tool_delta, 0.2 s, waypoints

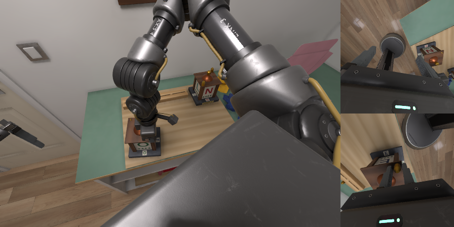R -73 486 250, 0 100 0, 9 0 -100, 27. L -340 298 80, 0 100 -1, 45 0 89, 110. Base. Head -36 53. Camera 659, 0 80 60, 100 0 0

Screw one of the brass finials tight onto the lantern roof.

R500500500500500437500 L500500500 B500500500
